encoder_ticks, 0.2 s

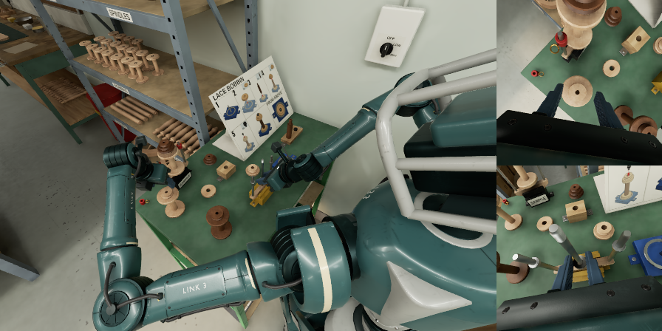R joints 113 -13 -114 102 -125 49 -84, 389 213 99, 51 48 -71, 68 -74 -1, 22. L joints 139 98 -121 97 -88 88 -17, 395 538 155, 33 -11 -94, -30 -95 0, 56. Torso joints 364. Base. Camera -86 329 711, 66 -10 -74, -19 -98 -4
3334,1903,753,3205,623,2602,1090,22,3626,3166,667,3149,1044,3050,1857,56,364,0,0,2048

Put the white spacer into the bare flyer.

3310,1894,736,3199,590,2603,1109,1,3626,3166,667,3150,1044,3050,1857,56,364,0,0,2048
